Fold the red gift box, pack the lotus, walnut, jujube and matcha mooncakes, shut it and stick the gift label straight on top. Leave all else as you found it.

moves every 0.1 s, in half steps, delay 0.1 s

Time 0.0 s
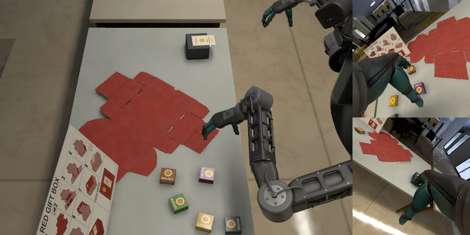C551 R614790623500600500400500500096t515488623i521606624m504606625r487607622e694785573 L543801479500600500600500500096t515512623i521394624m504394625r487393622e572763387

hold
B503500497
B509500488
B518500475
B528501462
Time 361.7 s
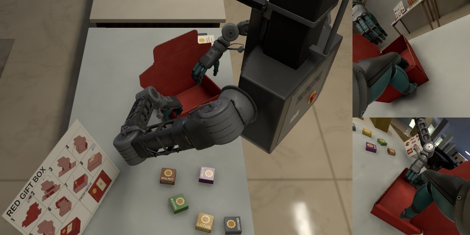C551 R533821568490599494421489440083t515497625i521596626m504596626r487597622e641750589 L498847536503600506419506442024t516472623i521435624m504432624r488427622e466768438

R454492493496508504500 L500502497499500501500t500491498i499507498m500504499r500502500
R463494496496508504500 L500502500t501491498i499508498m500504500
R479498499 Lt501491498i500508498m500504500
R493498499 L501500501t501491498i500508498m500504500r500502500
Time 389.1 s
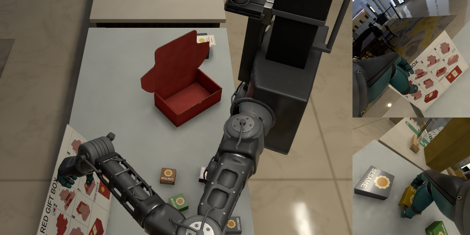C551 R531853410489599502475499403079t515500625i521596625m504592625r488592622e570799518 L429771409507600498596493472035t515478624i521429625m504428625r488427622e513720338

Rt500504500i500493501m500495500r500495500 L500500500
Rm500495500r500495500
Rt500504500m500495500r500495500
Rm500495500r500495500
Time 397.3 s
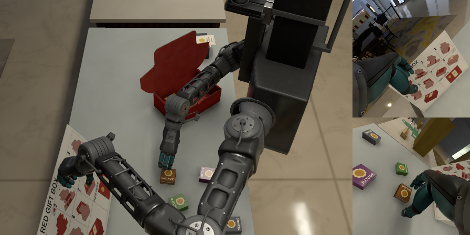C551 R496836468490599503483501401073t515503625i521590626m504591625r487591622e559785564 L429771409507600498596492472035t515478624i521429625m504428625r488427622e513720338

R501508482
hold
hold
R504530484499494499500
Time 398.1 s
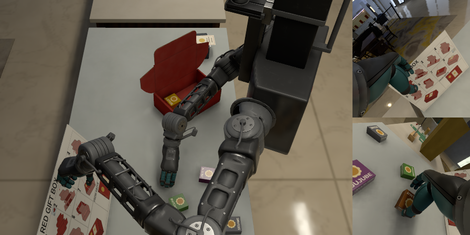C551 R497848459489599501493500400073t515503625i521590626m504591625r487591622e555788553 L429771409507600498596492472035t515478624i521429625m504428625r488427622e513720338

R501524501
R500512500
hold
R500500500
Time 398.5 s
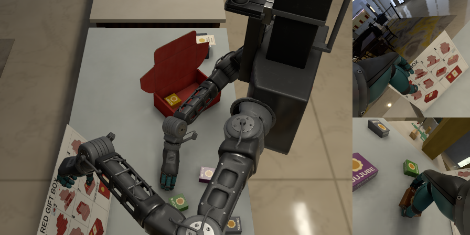C551 R497853459489599501493500400073t515503625i521591626m504591625r487591622e556789552 L429771409507600498596493472035t515478624i521429625m504428625r488427622e513720338

hold
Rt500504500i500497500m500495500r500496500
hold
Rt500504500i500497500m500495500r500496500
Rt500504500i500497500m500495500r500496500
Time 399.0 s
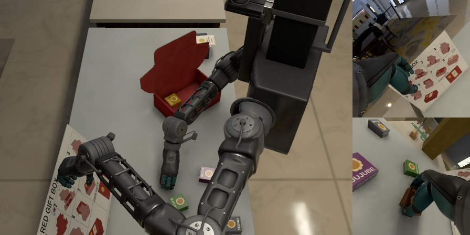C551 R497853459489599501493500400066t515506625i521588626m504587625r487588622e556789552 L429771409507600498596493472035t515478624i521429625m504428625r488427622e513720338

Rt500504500i501497500m500495500r500496500
Rt500504500i501497500m500495500r500495500
Rt500504500i500496500m500495500r500495500
Rt500504500i500496500m499495500r500495500
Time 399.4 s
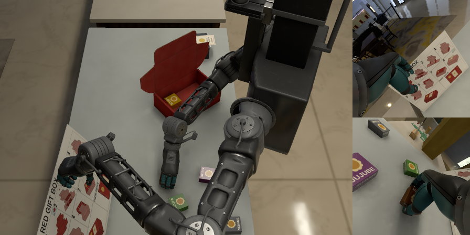C551 R497853459489599501493500400058t515510625i521585626m505581625r487583622e556789552 L429771409507600498596493472035t515478624i521429625m504428625r488427622e513720338

Rt500499500i500496500m499500500r500495500
Ri500496500r500495500
Rt499500500i500500499m500499500
Rt500508499i500499499m500497499r500499499
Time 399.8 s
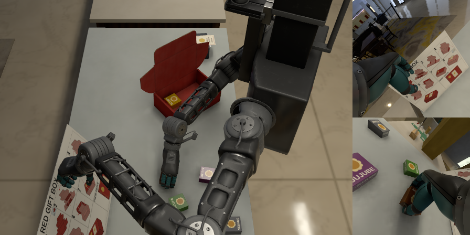C551 R497853459489599501493500400057t515509625i521581626m504580626r487578622e556789552 L429771409507600498596493472035t515478624i521429625m504428625r488427622e513720338

Rt500513499i500495499m500495499r500498499
Rt500516499i500493500m500495499r500497499
R500496500i500492500
R500484500t500516498i500491499m501494499
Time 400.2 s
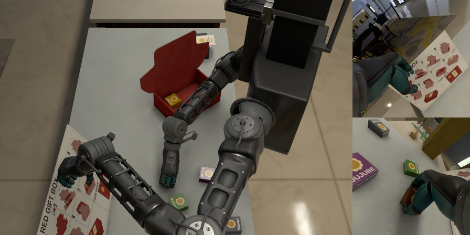C551 R497853459489599501493500400053t516511624i521581625m503579625r487577621e556789552 L429771409507600498596493472035t515478624i521429625m504428625r488427622e513720338

R499470499
R497452500
R503436506500502500500
R513420534500508500500
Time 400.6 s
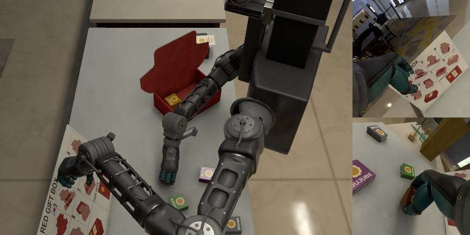C551 R497847459489599501493500400053t516511624i521580625m504578625r487577621e555788553 L429771409507600498596493472035t515478624i521429625m504428625r488427622e513720338

R525412567500516500500
R538422601500524500500
R548440616500528500500
R554464621501528499500
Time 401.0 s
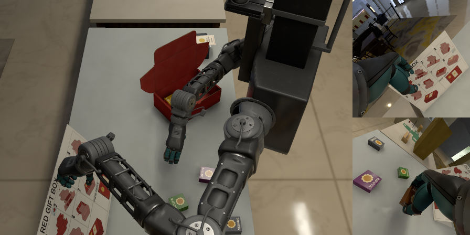C551 R503828475489599502480500402053t516511624i521580625m504578625r487577621e562784567 L429771409507600498596493472035t515478624i521429625m504428625r488427622e513720338

R557482621501526499500
R558490625500524500500
R563492627500524500500
R564494631501524499500
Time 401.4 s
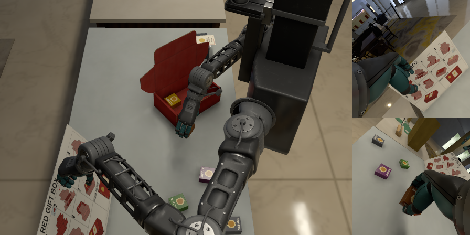C551 R513824498490599504463500407053t516511624i521580625m504578625r487577621e584775587 L429771409507600498596493472035t515478624i521429625m504428625r488427622e513720338

R561494631501524499500
R556494631500524500500
R549496630500524500500
R536498629500524500500
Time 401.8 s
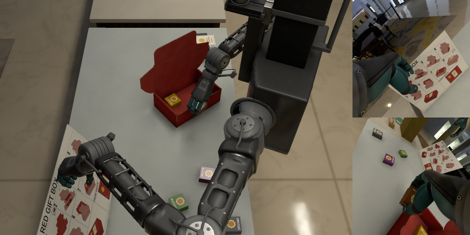C551 R528822529491599505445499417053t516511624i521580625m504578625r487577621e608751601 L429771409507600498596493472035t515478624i521429625m504428625r488427622e513720338

R519498630500524500500
R486502635500526500500
R454506638500526500500
R434512621500524500500
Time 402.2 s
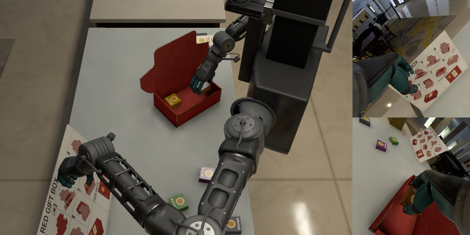C551 R530823554492599507432499427053t516511624i521580625m504578625r487577621e618729604 L429771409507600498596493472035t515478624i521429625m504428625r488427622e513720338

R434520594500520500500
R459544552
R484568518
R500588500
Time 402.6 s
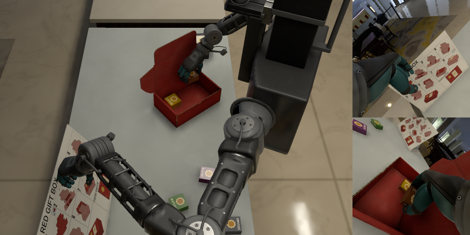C551 R518830575493599508423500437053t516511624i521580625m504578625r487577621e615735605 L429771409507600498596493472035t515478624i521429625m504428625r488427622e513720338

R501592499e478554491
R500580500e478546491
R497560500
R501540499
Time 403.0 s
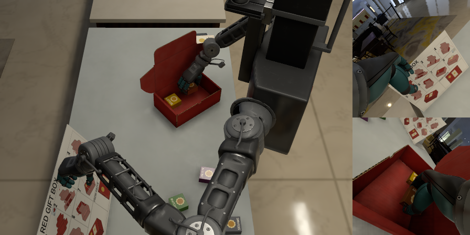C551 R518847574493599508423500436053t516511624i521580625m504578625r487577621e610746603 L429771409507600498596493472035t515478624i521429625m504428625r488427622e513720338

R501524499
R500510500
Rt499516498m500495499r501498500
hold
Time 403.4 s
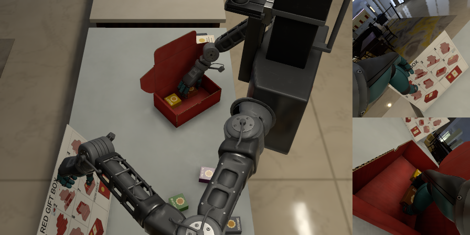C551 R518852574493599508423500436053t516511624i521580625m504578625r487577621e609750602 L429771409507600498596493472035t515478624i521429625m504428625r488427622e513720338

hold
R501500501t500508500i500496500m500497500r500499500
Rt501500500i499500500m501500500r499500500
Rt500498500i500502500m500502500r500502500
Rt500496500i500504500m500504500r500504500
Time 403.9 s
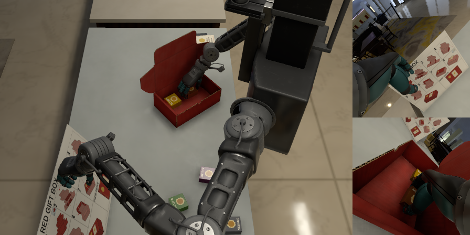C551 R518852574493599508423500436054t515510624i521580625m504578626r488577622e609750602 L429771409507600498596493472035t515478624i521429625m504428625r488427622e513720338

Rt500491500i500510500m500512500r500513500
Rt500493500r500512500
Rt500497500
Rm500502500
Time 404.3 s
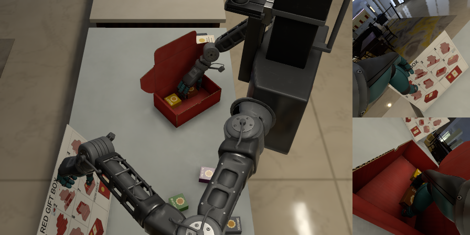C551 R518852574493599508423500436069t515503625i521588625m504587626r487586622e609750602 L429771409507600498596493472035t515478624i521429625m504428625r488427622e513720338

R500492500
R500476500t500501500
R499458501
R500442500
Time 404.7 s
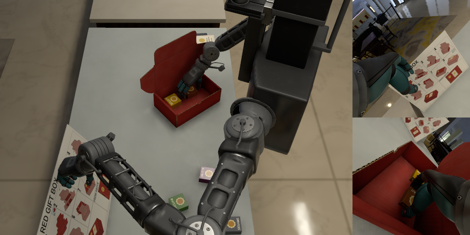C551 R518850574493599508423500436073t515502624i521591625m504591626r488591622e609749602 L429771409507600498596493472035t515478624i521429625m504428625r488427622e513720338

R501434499
R501432499
R500436500
R500442500
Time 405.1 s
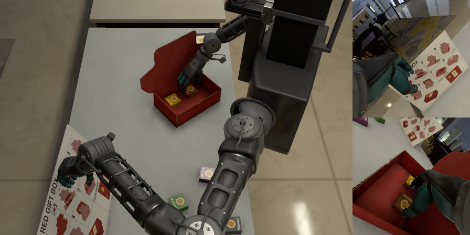C551 R518837574493599508423500436073t515503624i521591625m504591626r488591622e612740604 L429771409507600498596493472035t515478624i521429625m504428625r488427622e513720338

R501454490500496500500
R503468476499486499500
R507480452500472497500
R510486427500456497500
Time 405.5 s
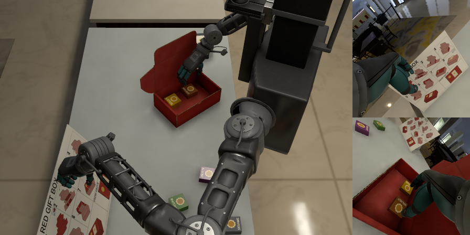C551 R518827572493599508426500433073t515503624i521591625m504591626r488591622e614735605 L429771409507600498596493472035t515478624i521429625m504428625r488427622e513720338

R512488402501440496500
R516490386500430494500
R517490373500424494500
R518492366503420494500e424578484
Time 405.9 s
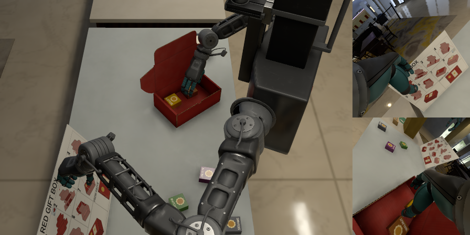C551 R521824553493600505458502409073t515503624i521591625m504591626r488591622e609742604 L429771409507600498596492472035t515478624i521429625m504428625r488427622e513720338

R516496368503420494500
R515496375501422496500
R514500382501428496500
R514508388501432496500
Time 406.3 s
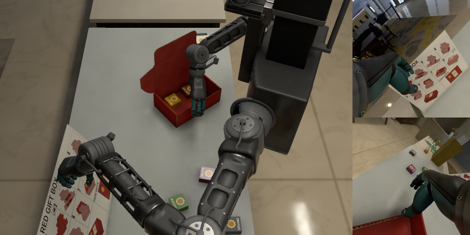C551 R525822525493600503516504401073t515503624i521591625m504591626r488591622e591759599 L429771409507600498596492472035t515478624i521429625m504428625r488427622e513720338

R514516388501432496500
R514524385500432494500
R513530383500432494500
R514536385501430496500
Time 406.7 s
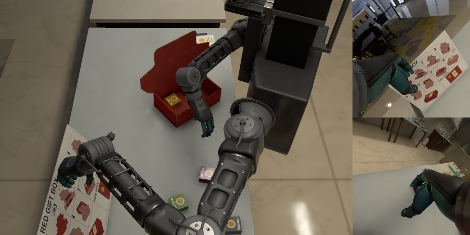C551 R528826500495600500563503422073t515503624i521591625m504591626r488591622e569773585 L429771409507600498596492472035t515478624i521429625m504428625r488427622e513720338

R514538388501432496500
R513538392501436496500
R512534402501442496500
R512528413500450497500
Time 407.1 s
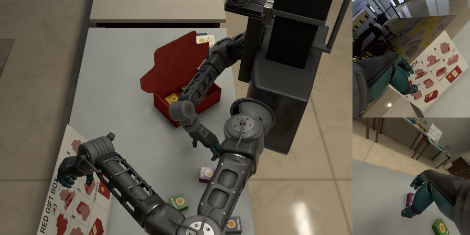C551 R531834477498600500593501462073t515503624i521591625m504591626r488591622e549780561 L429771409507600498596492472035t515478624i521429625m504428625r488427622e513720338

R509520437501464499500
R505510472500482500500
hold
R499500504
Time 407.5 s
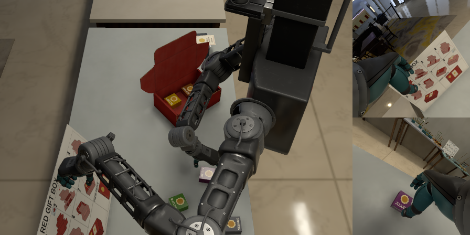C551 R533838463500600500599500489073t515503624i521591625m504591626r488591622e541781544 L429771409507600498596492472035t515478624i521429625m504428625r488427622e513720338

hold
hold
R503528511500506500500
R508556521500510500500
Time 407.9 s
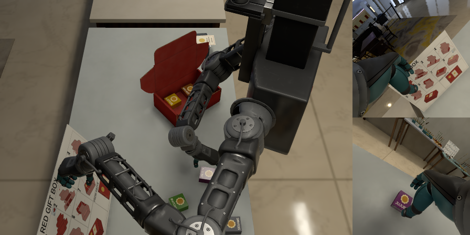C551 R533838464500600500599500489073t515503624i521591625m504591626r488591622e541781544 L429771409507600498596493472035t515478624i521429625m504428625r488427622e513720338

R509562517
R504552504500502500500
R499536499
R500524500
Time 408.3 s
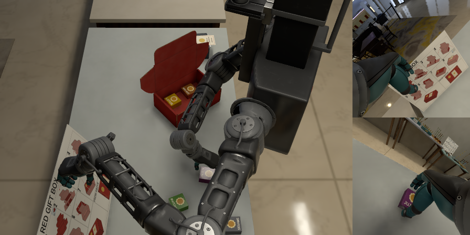C551 R534849466500600500599500484073t515503624i521591625m504591626r488591622e545784545 L429771409507600498596492472035t515478624i521429625m504428625r488427622e513720338

hold
R500504500
hold
hold
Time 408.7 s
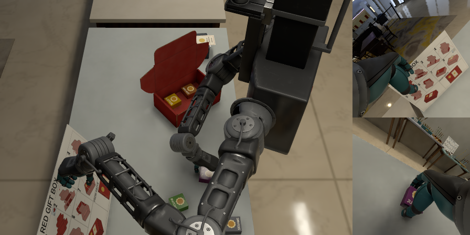C551 R534853467500600500599500484073t515503624i521591625m504591626r488591622e545785545 L429771409507600498596493472035t515478624i521429625m504428625r488427622e513720338

Rt500505500i500494500m500495500r500495500
hold
Rt500505500i500494500m500495500r500495500
Rt500504500i500494500m500495500r500495500
Rt500504500i500495500m500495500r500495500
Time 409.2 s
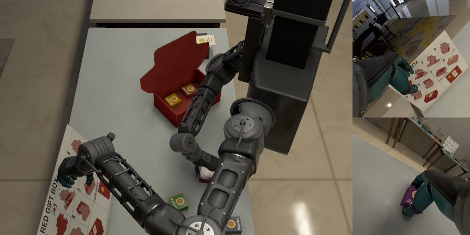C551 R534853467500600500599500484063t515507624i521585625m504586626r488586622e545785545 L429771409507600498596493472035t515478624i521429625m504428625r488427622e513720338

Rt499504500i500495500m500495500r500495500
Rt499500500i500499500m500495500r500495500
Rm500495500r500495500
Rt500502500i500499500m500499499r500499500
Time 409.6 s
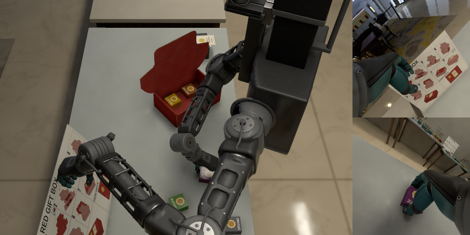C551 R534853467500600500599500484056t515510624i521580625m504581626r488581622e545785545 L429771409507600498596493472035t515478624i521429625m504428625r488427622e513720338

Rt501510500i500496500
Rt501516499i500493500m500498499r500499500
Rt501516498i500492499m500496499
R500496500t500515498i500491499m500495499
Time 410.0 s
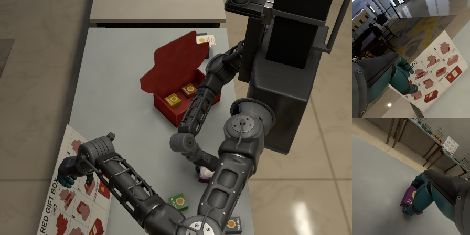C551 R534853467500600500599500484054t515511625i521580625m504580625r487580622e545785545 L429771409507600498596493472035t515478624i521429625m504428625r488427622e513720338

R500484500i500490499m500494499
R500468500r500497499
R500452500
R500438503500504500500
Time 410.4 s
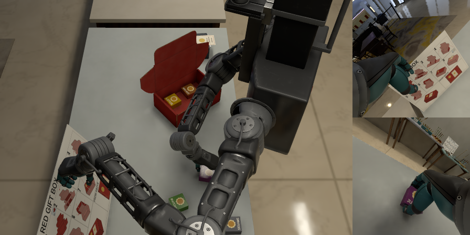C551 R534850466500600500599500484053t516511624i521579625m504579625r487579622e545784546 L429771409507600498596493472035t515478624i521429625m504428625r488427622e513720338

R498426517500520500500e497484541
R494422536500538500500
R492428555500558500500
R492440564500570500500
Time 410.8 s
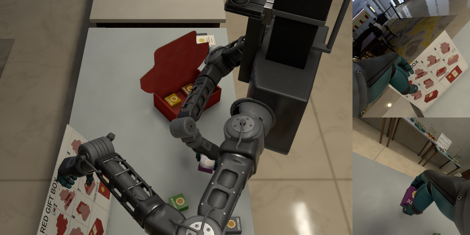C551 R533834470499600500595501470053t515511624i521579625m504579625r487579621e545781554 L429771409507600498596493472035t515478624i521429625m504428625r488427622e513720338

R494460565500570500500
R494478562500564500500
R494490562500562500500
R494492562500562500500
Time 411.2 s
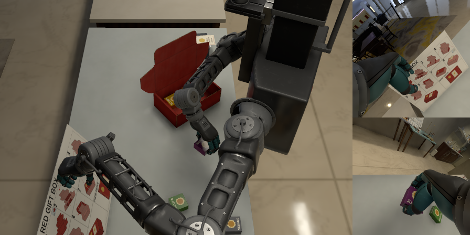C551 R532825483499600500570501428053t515511624i521579625m504579625r487579621e559779573 L429771409507600498596493472035t515478624i521429625m504428625r488427622e513720338

R495494564500562500500
R494494565500562500500
R492494567499560501500t499516499i499492499m500496500
R491494568499560501500
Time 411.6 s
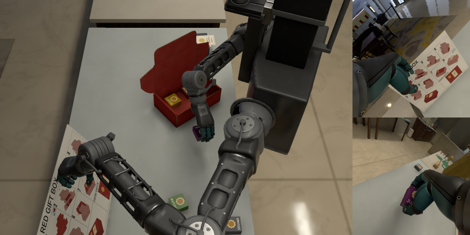C551 R530823497500600500530500405053t515511624i521579625m504579625r487579621e577774587 L429771409507600498596493472035t515478624i521429625m504428625r488427622e513720338

R491496571500562500500
R491498574500562500500
R487498578501560501500
R480500583501562501500
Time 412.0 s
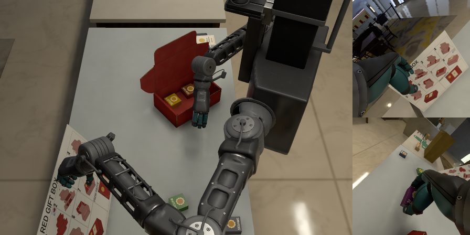C551 R528822512500600500485500401053t515511625i520579625m504579626r487579621e595764596 L429771409507600498596493472035t515478624i521429625m504428625r488427622e513720338

R457502599499568501500
R433506613499572501500
R423510609501564501500
R430520587501550501500
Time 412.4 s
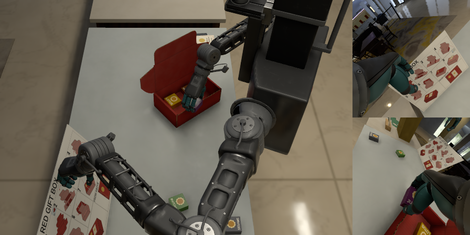C551 R520823533500600500439500420053t515511625i520579625m504579626r487579621e605754601 L429771409507600498596493472035t515478624i521429625m504428625r488427622e513720338

R458542548501528501500
R485566516
R499586499500500500500
R499594499
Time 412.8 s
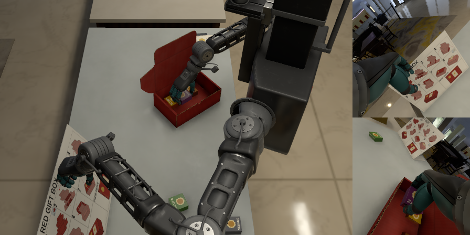C551 R510832545500600500422500437053t515511625i520579625m504579626r487579621e605757600 L429771409507600498596493472035t515478624i521429625m504428625r488427622e513720338

R499582499
R500562500
R500540500
R500524500
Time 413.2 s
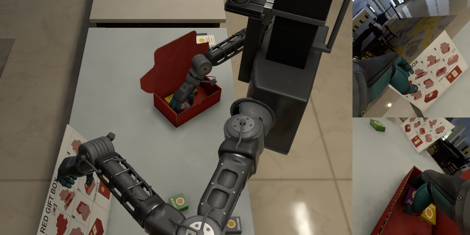C551 R510849544500600500423500437053t515511625i520579625m504579626r487579621e603765595 L429771409507600498596493472035t515478624i521429625m504428625r488427622e513720338

R500510500
hold
hold
R500500500t500512499i500494499m500497499r501499500
Rt500504500i500498500m500499500r500499500
